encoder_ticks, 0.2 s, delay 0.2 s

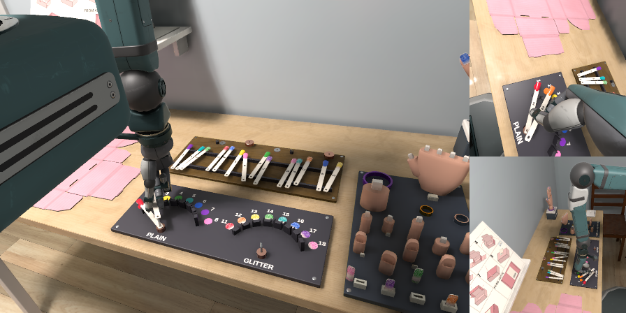R joints -15 68 119 -9 -14, 343 81 844, -50 -29 -82, 72 40 -57, 0, tips 43 46 119, 21 46 120, 5 40 64. Torso joints 863. Base. Camera -45 -256 1273, 76 33 -56, 34 -93 -9
1879,2826,3399,1944,1884,0,43,46,119,21,46,120,5,40,64,863,0,0,2048

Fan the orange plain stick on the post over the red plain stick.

1874,2829,3395,1945,1890,0,42,45,120,21,46,120,5,40,64,863,0,0,2048
